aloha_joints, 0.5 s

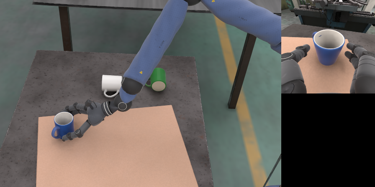R joints -50 132 -6 95 -5 -41 -111, 871 -839 66, 73 -54 -43, -59 -80 0, 114, tips 0 -69 177, 15 68 178, -15 68 179. Torso joints 691. Camera 1441 129 1271, -53 -51 -68, -72 69 4
[-0.864, 2.311, -0.109, 1.652, -0.090, -0.707, -1.929, 0.75, 0.000, -0.069, 0.177, 0.015, 0.068, 0.178, -0.015, 0.068, 0.179, 0.691]

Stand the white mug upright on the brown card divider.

[-0.717, 2.315, -0.202, 1.773, -0.114, -0.709, -1.922, 0.76, 0.000, -0.069, 0.177, 0.015, 0.068, 0.178, -0.015, 0.068, 0.178, 0.691]
